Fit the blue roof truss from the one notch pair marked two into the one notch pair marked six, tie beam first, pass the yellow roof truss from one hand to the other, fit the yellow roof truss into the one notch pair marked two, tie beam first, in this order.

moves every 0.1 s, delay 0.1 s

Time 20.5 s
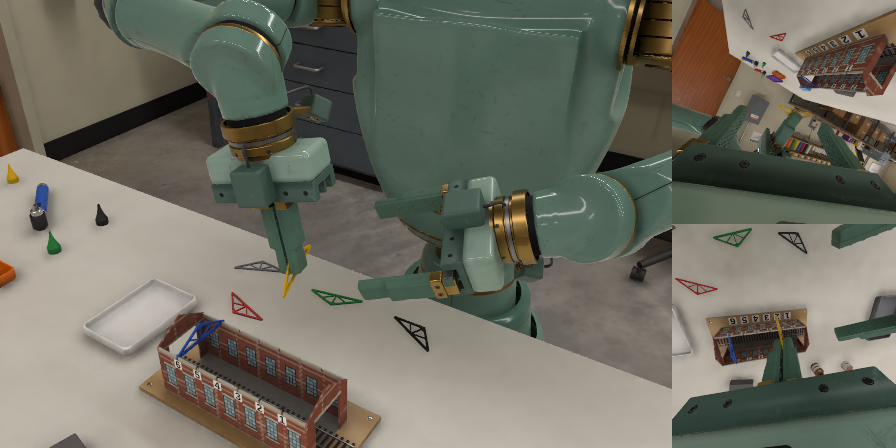C532 R487600379509598485589485456001e445544446 L512592385410533528480526405100e624535370

R491531471495513516500 L509497498
R494528483496508510500 L504498500
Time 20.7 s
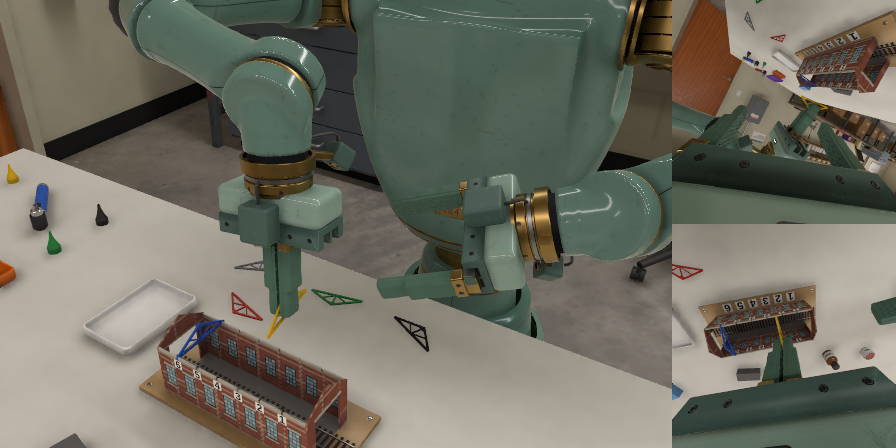C532 R485607372493598481585496447001e451546441 L515591384410533528480526405100e625533371

R498524493498504505500
R499518498
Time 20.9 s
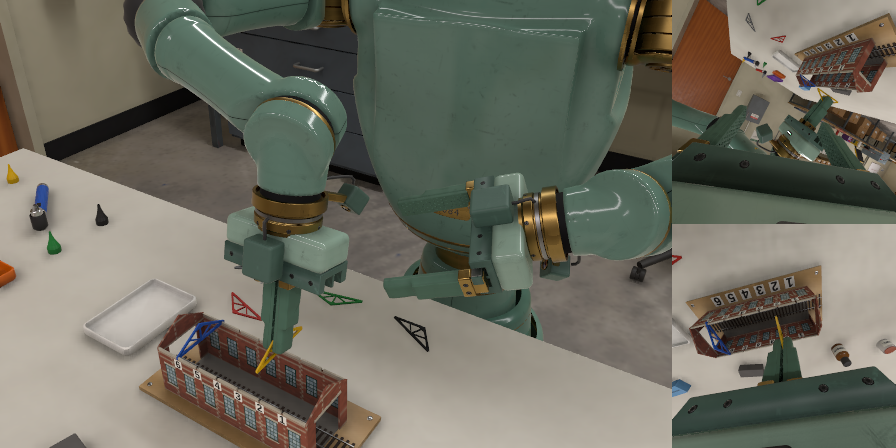C532 R484613369486597480582500443001e453549439 L516591384410533528480526405100e626533371

R500511500
hold
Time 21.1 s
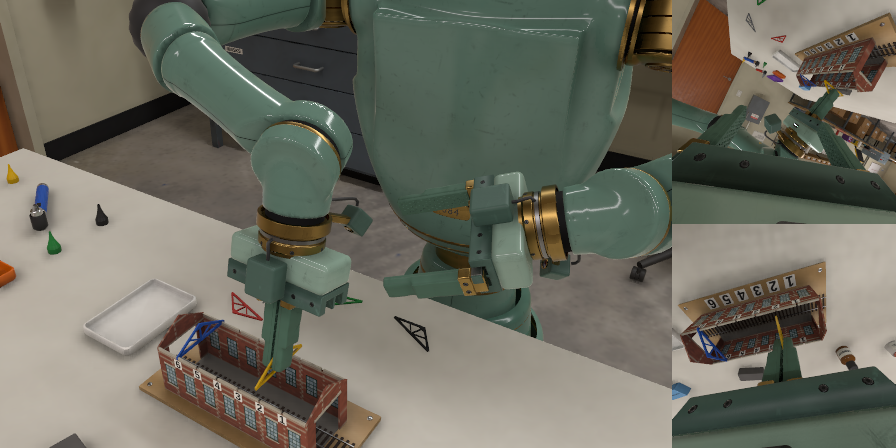C532 R484617368485597480582501442001e454550439 L516591384410533528480526405100e626533371

R500501501
R500500500499500500500
